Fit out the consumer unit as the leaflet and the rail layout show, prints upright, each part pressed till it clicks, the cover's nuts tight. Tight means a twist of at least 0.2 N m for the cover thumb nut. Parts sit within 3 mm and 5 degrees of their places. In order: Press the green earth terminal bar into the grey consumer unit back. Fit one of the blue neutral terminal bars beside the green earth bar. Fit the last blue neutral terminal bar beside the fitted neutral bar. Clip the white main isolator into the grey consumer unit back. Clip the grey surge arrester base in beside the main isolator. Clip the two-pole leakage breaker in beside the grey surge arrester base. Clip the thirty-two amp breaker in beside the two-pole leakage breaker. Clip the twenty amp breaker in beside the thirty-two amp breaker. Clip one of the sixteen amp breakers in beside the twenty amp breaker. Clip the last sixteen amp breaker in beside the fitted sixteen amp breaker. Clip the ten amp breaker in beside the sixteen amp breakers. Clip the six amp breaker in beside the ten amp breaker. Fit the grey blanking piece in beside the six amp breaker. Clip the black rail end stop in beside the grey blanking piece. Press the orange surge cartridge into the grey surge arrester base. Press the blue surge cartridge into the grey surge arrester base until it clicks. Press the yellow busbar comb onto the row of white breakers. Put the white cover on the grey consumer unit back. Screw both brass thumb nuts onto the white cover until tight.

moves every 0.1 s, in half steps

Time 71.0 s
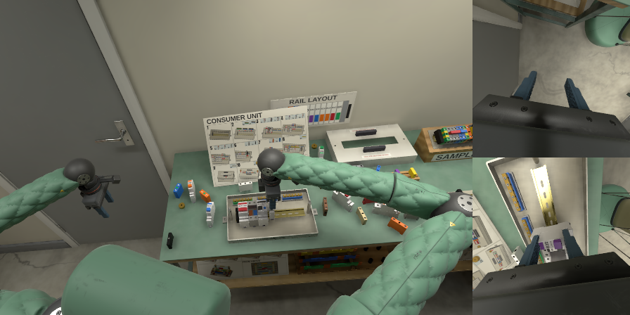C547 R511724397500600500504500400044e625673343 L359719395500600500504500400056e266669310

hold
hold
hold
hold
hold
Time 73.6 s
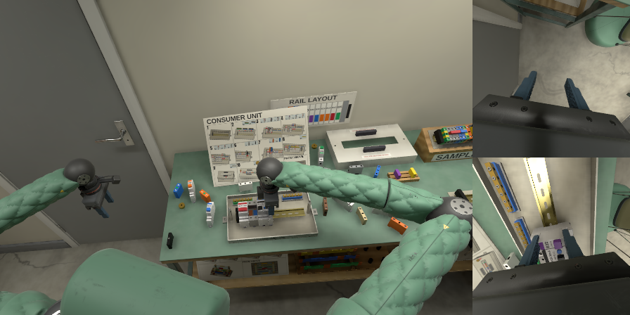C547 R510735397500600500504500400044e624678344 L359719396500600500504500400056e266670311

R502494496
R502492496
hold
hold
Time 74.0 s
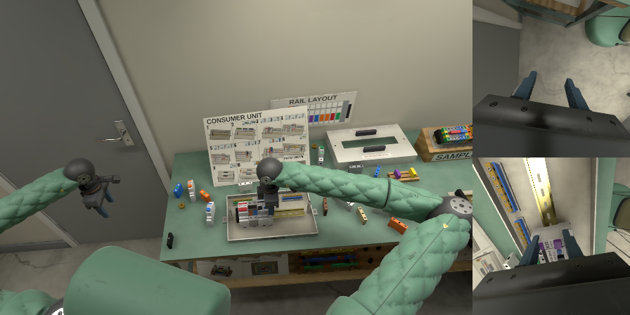C547 R510735397500600500504500400044e624678344 L359719396500600500504500400056e266670311

hold
R502492496500500500512
hold
hold
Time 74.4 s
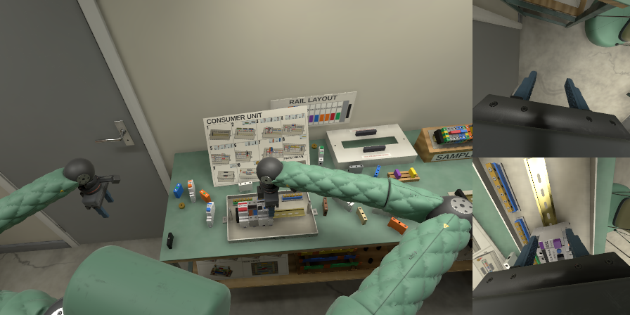C547 R510734397500600500504500400056e625678344 L359719395500600500504500400056e266670310

hold
R502498498 L502498498500500500505
R502488500 L506498499
R502472498 L512498499
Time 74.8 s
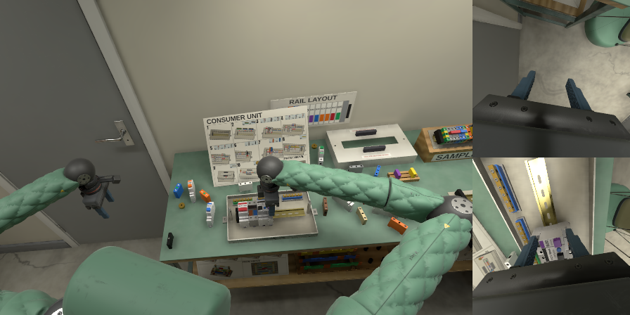C547 R510732397500600500504500400056e625677344 L360719395500600500504500400061e266670311

R502454498 L530496497500502500500
R508448497500496500505 L553496497
R528462497500490500500 L580496500500504500500
R553486495500484500500e528490463 L602498502
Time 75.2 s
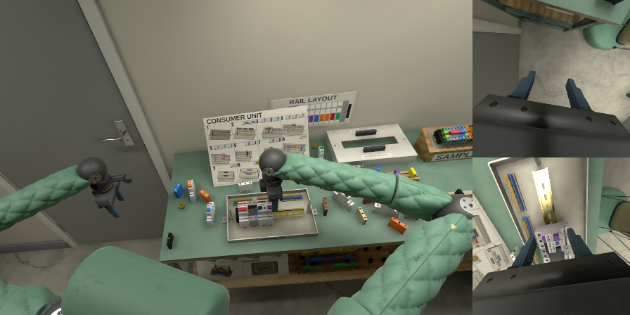C547 R514724396500600500509500400061e626673342 L372719396500600500502500400061e268668321

R583496496500476500500e538494441 L618496502500504500500
R605498494500468500500e550498420 L625496500500504500500
R623498492500462500500e553498407 L627496498500504500500
R632500491500460500500e550502400 L627498498500504500500e581492637
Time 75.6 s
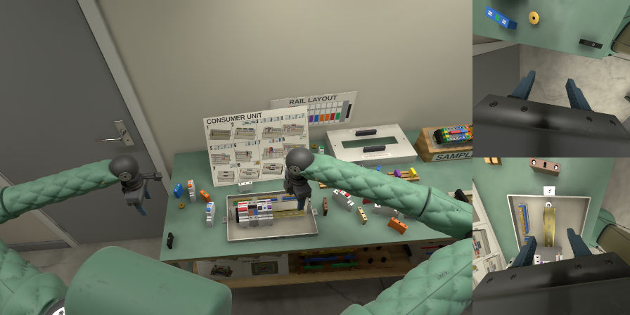C547 R536725396500600500533500406061e637672325 L399719397500600500500500400061e279666348

R634494491500458500500e546498398 L625494500502504500500e586478631
R632496491500458500500e540496401 L625496500502504498500e598482626
R630502491500458500500e533502407 L623502500500504498500e603494619
R631498493500458500500e528498414 L622498502500506498500e612494613
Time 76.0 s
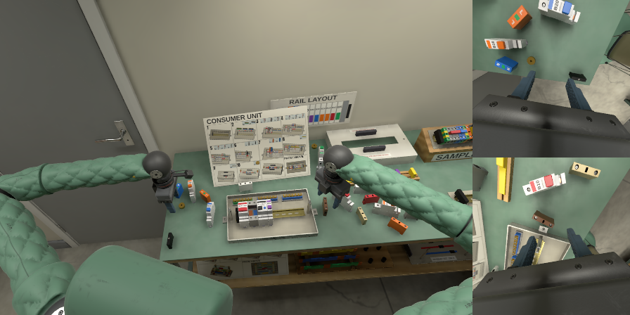C547 R565724395499600500560500420061e647671302 L425719398500600500496500400061e298662374

R631496493500458498500 L620496502e612492603
R627496492500458498500 L612498501500504500500e610496591
R631496493500458498500 L596498501e597496574
R629496493500458500500 L572500499500502498500
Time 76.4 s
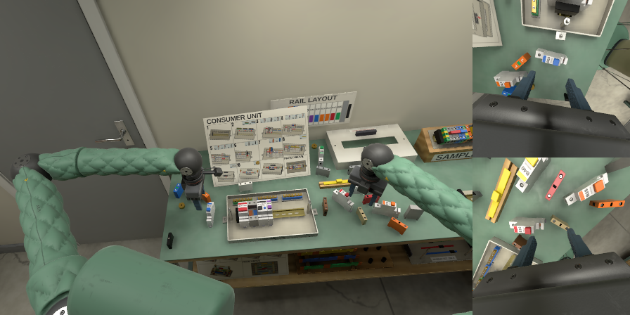C547 R593725394500600500581500442061e651671284 L448719399499600500494500400061e321660393

R619496494500460500500e507500452 L544510498500502498500
R605494494502464498500 L522520500
R581496496502472498500 L506526499
R553498497500482498500 L498520498
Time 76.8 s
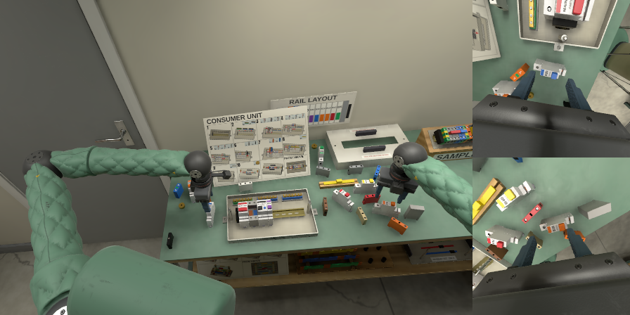C547 R613724394499600500592501461061e653670273 L453723399500600500493500400061e327661398

R528498499500490498500 L496508500
R510500499
R502498498
hold
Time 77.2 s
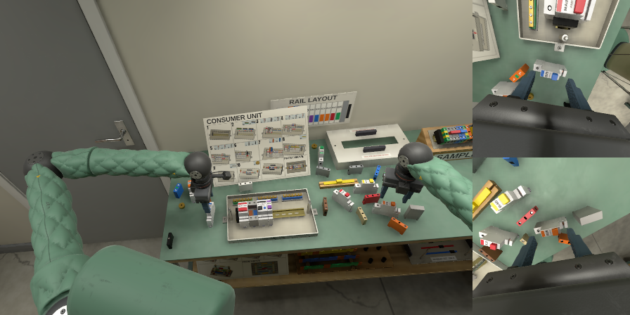C547 R617725394500600500594500465061e653670272 L453724399500600500493500400061e327662398

hold
hold
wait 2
R494496499 L496498500
R492496501 L494500499
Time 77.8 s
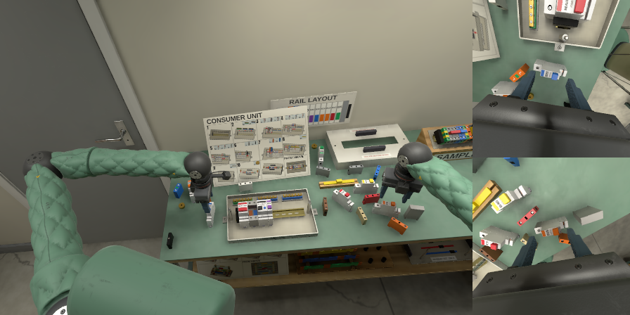C547 R616725394500600500594500465061e653670272 L453724399500600500493500400061e327662398

hold
L496498498
hold
hold
L498508500
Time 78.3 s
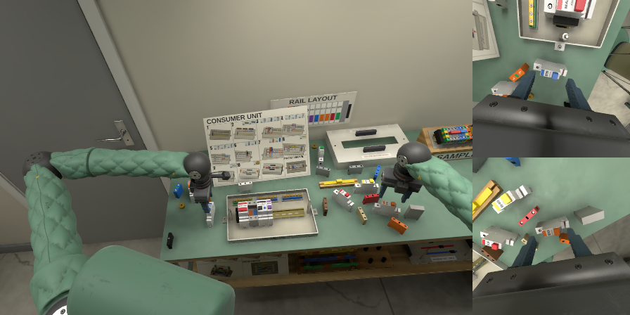C547 R616725394500600500594500465061e653671272 L452725399500600500493500400061e326662398

L498520500
L498542500
L498554498500502500500
L496548498
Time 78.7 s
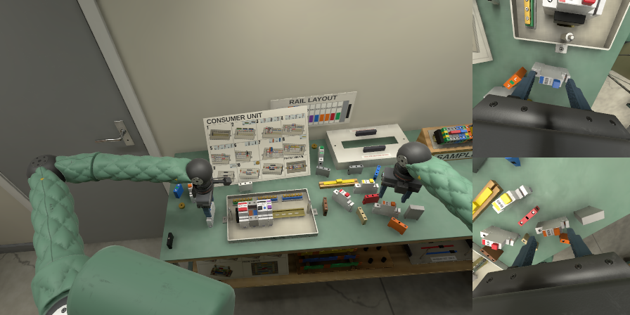C547 R616725394500600500594500465061e653671272 L452734399500600500492500400061e327667398

L496530498500500500460
L498512498500500500460
L498502498500500500460
L498498498500500498460
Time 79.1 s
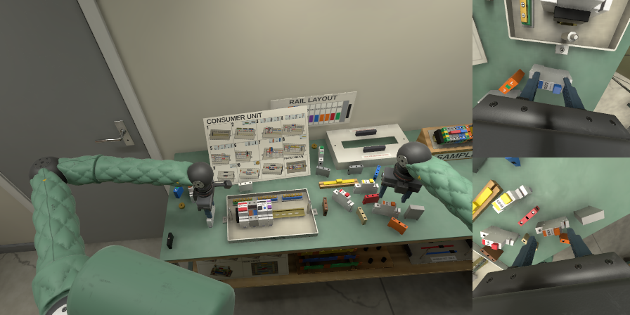C547 R616725394500600500594500465061e653670272 L452737399500600500492500400044e327669398

L498496498500500498490
L498488500502500500490
L498474500502500500490
L498446498e504470502
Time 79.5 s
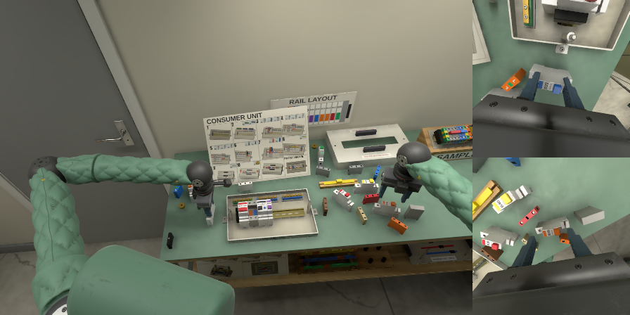C547 R616725394500600500594500465061e653671272 L452734399500600500492500400044e327669398

Re498502516 L498418498
L502400498e510454503
L506404497e518458506
L526420499500498500500e533456515
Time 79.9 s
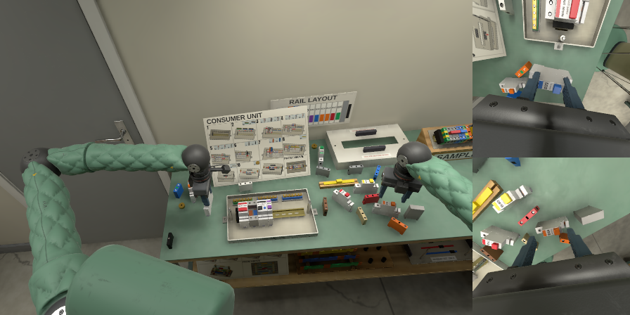C547 R616725394500600500594500465061e653670272 L454714399500600501492501400044e327659398

L545452496498496500500
L573476495500496500500
L595490495500496500500
L611498493500494500500
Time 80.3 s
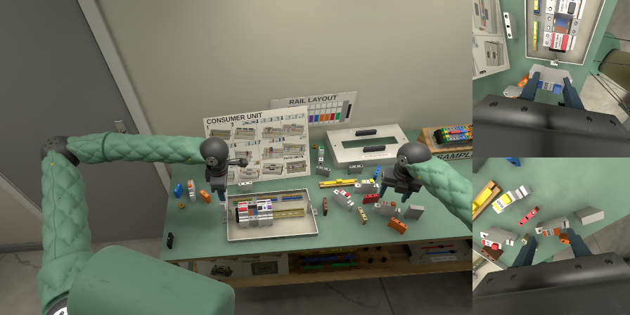C547 R616725394500600500594500465061e653671272 L471710398500600500496500400044e343654405

L617498493500492500500e628494547
L619496492502494498500e631492539
L619496492502494498500e629496533
L613498493500494498500e626502524
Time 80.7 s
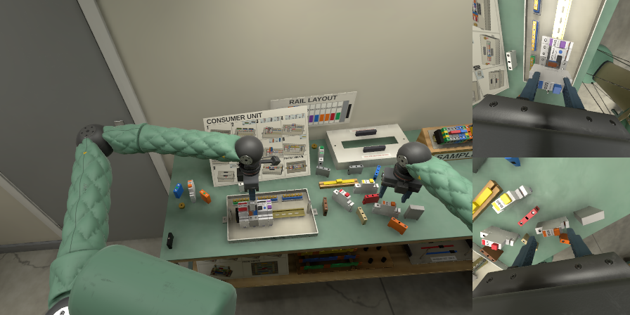C547 R616725394500600500594500465061e653671272 L497710398499600500501500400044e369652414

L607498494500494498500
L583500494500496498500
L561506494500496498500
L532524497
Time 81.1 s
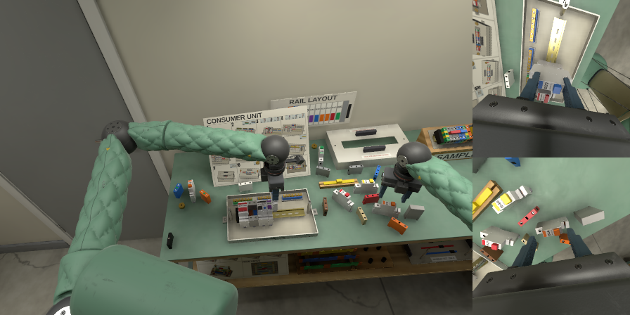C547 R616725394500600500594500465061e653671273 L514711397500600500504500400044e388652417

L512544499
L500554498
L498554498
L498536498
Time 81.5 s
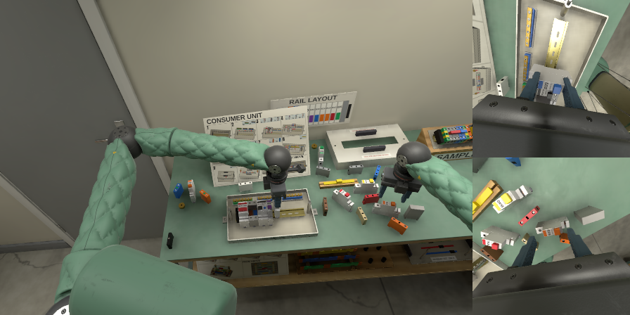C547 R616725394500600500594500465061e653671272 L516723397500600500504500400044e391659418

L498518498
L498506498
hold
hold
hold
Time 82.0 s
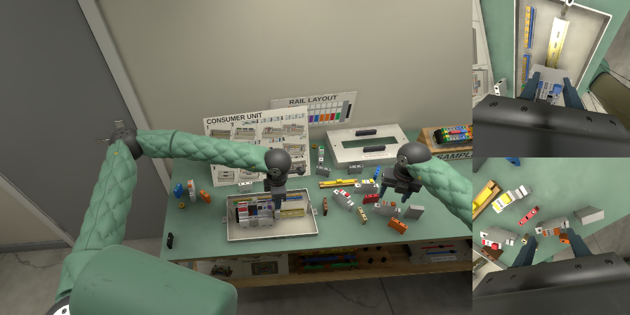C547 R616725394500600500594500465061e653671272 L516725397500600500504500400044e391660418

hold
hold
L494504497
L490514499
L488524499
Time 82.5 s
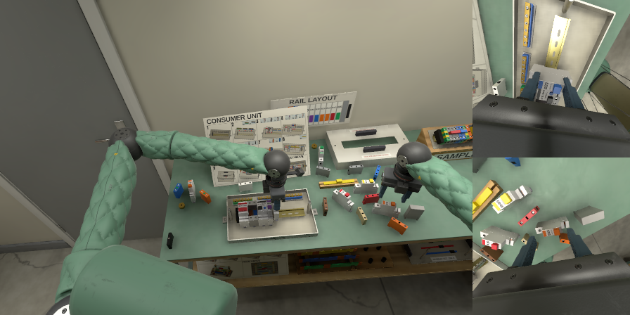C547 R616725394500600500594500465061e653671272 L515728397500600500504500400044e390661418

L490530499
L494530497
L496528498e510518501
L498522498e510510501
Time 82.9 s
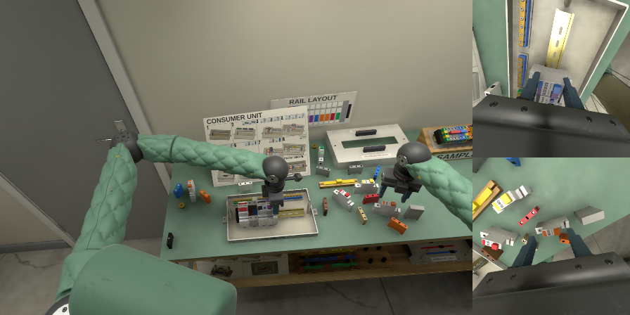C547 R616725394500600500594500465061e653670272 L514734397500600500504500400044e390665418

L498518498e510516501
L498518498e508520501
Re499502514 L498524500
L498530500
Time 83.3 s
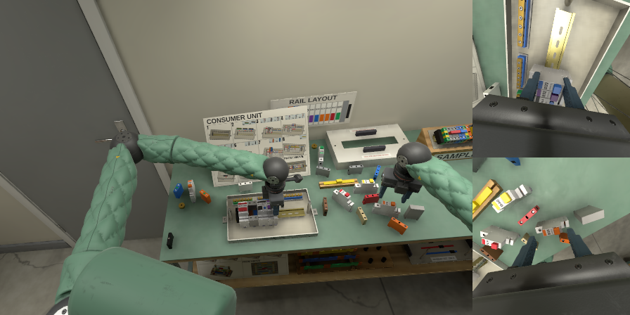C547 R616724394500600500594500465061e653671273 L514735397500600500504500400044e390665418

L496534500
L496536500
L496534500
L496522500
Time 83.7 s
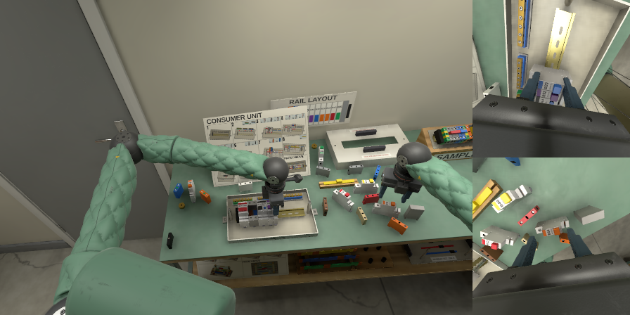C547 R616725394500600500594500465061e653670273 L514735397500600500504500400044e391665418

L496510500
L496500498
L496492498
L496490498
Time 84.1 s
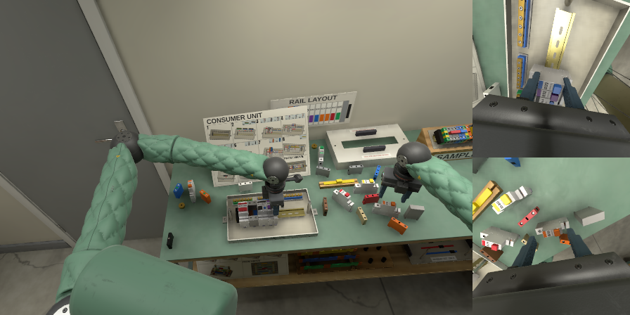C547 R616725394500600500594500465061e653671273 L514735397500600500504500400044e390665418

hold
hold
hold
L496490500500500500512
hold
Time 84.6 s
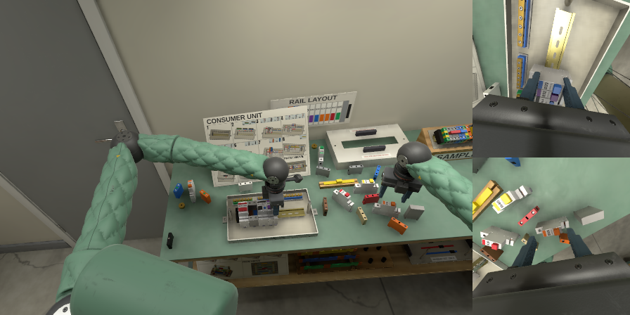C547 R616725394500600500594500465061e653670272 L514735397500600500504500400044e390665418

hold
L498494498
L500496498
L500486498
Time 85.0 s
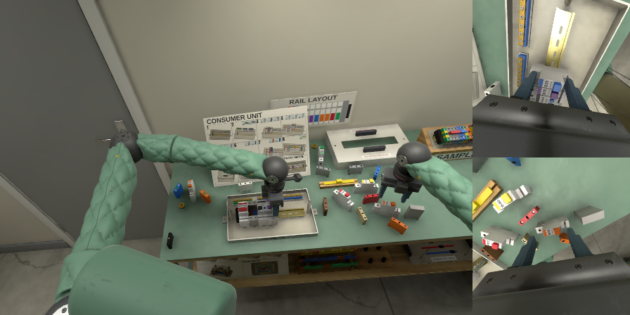C547 R616725394500600500594500465061e653670272 L514734397500600500504500400056e390664418

L498472500
L494456499
L490446501500500500505
L475460506
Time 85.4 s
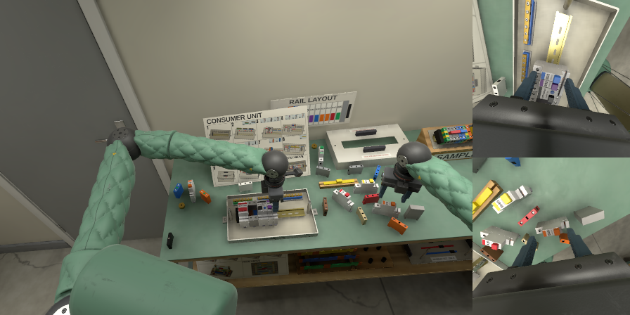C547 R616725394500600500594500465061e653670272 L513727397500600500504500400056e389660418

L456482514500498500500
L429496527
L406498537500496500500
L389498541500494500500
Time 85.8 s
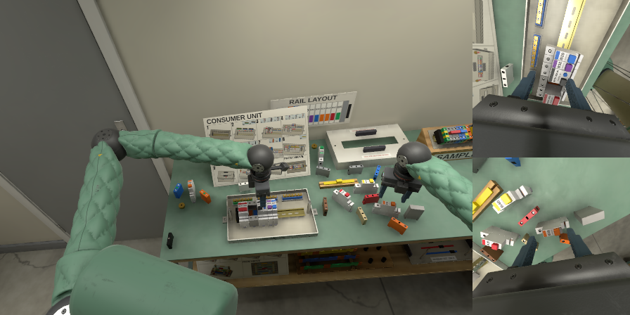C547 R616725394500600500594500465061e653670273 L500724403500600500506500400061e374660416

L381498543500494500500e390502475
L379498546500494500500
L381496545500496500500
L379498544500496500500
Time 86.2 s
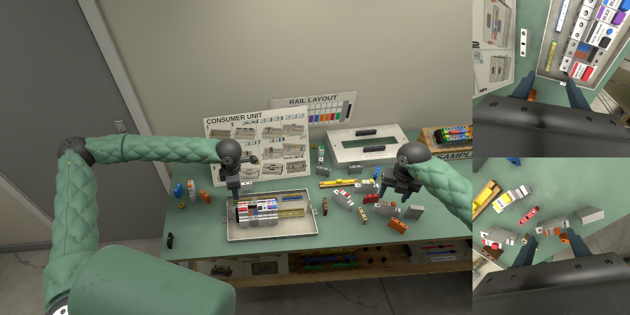C547 R616725394500600500594500465061e653670272 L474724412500600500510500400061e348660408

L379498544500496500500e396504454
L379498548500494502500
L383496545500494502500
L387498541
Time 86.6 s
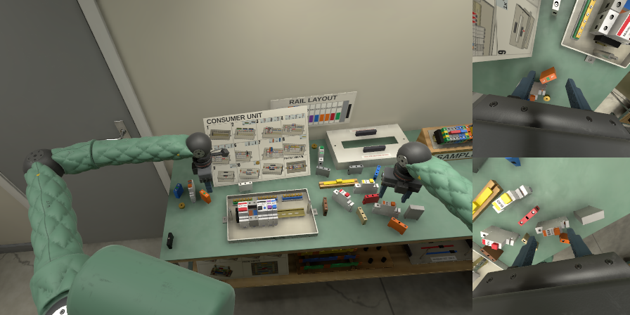C547 R616725394500600500594500465061e653670272 L449724422500600500514500401061e325661396

L402498537502496500500
L423498529e451504465
L450498519500498500500e472498479
L473500509
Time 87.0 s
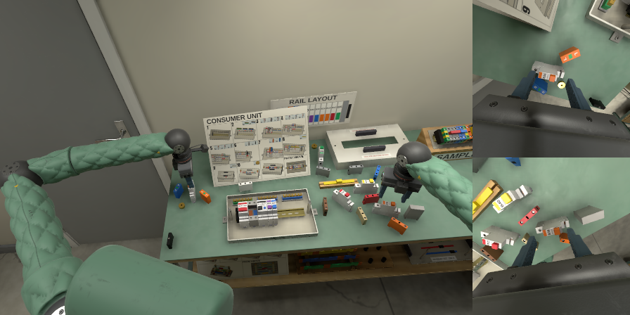C547 R616725394500600500594500465061e653670272 L432724428500600500516500401061e312661387

L488502503
hold
hold
hold
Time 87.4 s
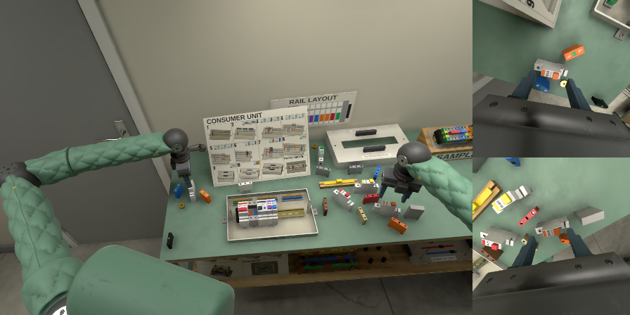C547 R616725394500600500594500465061e653671272 L431724429500600500516500401061e311662387

hold
hold
L500498498
hold
hold
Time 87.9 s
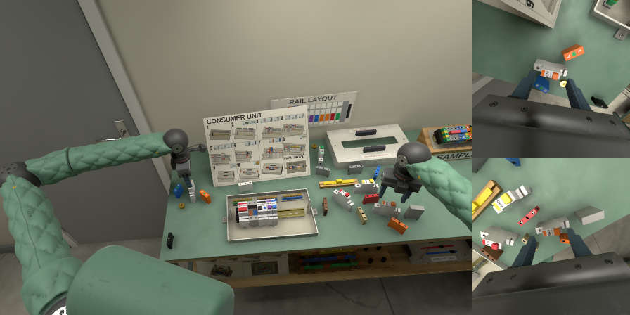C547 R616725394500600500594500465061e653671272 L431724429500600500516500401061e312662387

hold
L498508498
L498520498
L498542498
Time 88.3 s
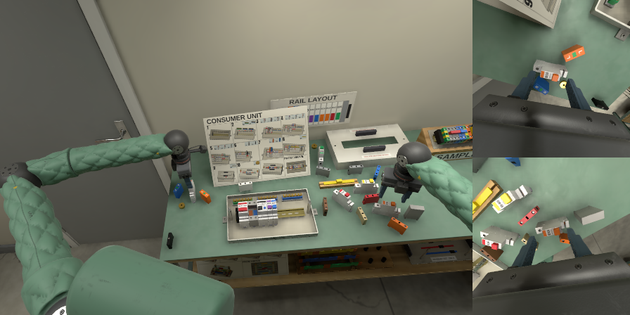C547 R616725394500600500594500465061e653671272 L431726429500600500516500401061e312663387

L498556498
L498550498
L498530498500498500460
L498510498500498500460
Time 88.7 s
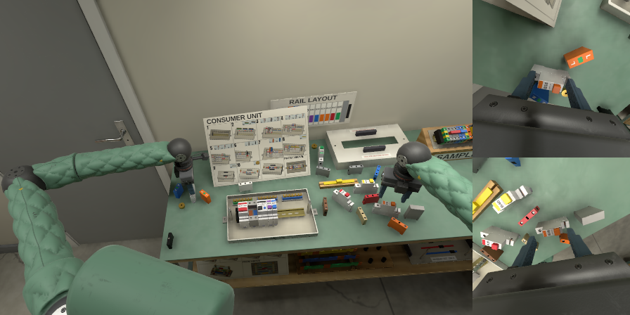C547 R616725394500600500594500465061e653671272 L431737429500600500516500401060e312667388

L498502498500500500460
L498498498502500500490
L496496498502500500490
L496488500500500500490
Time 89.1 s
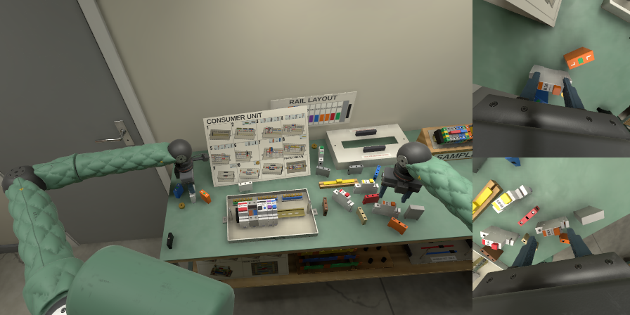C547 R616725394500600500594500465061e653671272 L431737428500600500516500401044e312667388

L498474500
L504444496e509474507
L511416493e513464509
L529398487500502500500e526460519
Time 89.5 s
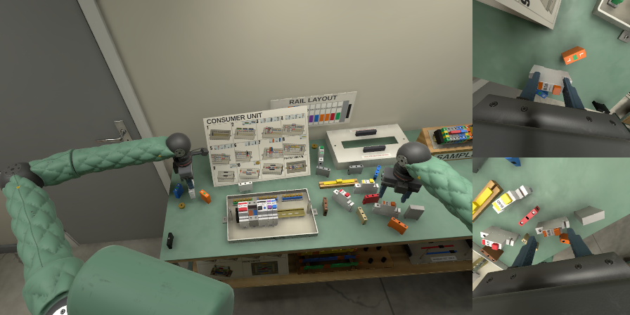C547 R616725394500600500594500465061e653671272 L432727428500600500516500401044e313662388

L550402479e543460530
L575426469500504500500e568468545
L598452463e583476554
L608480460500504500500e601486560
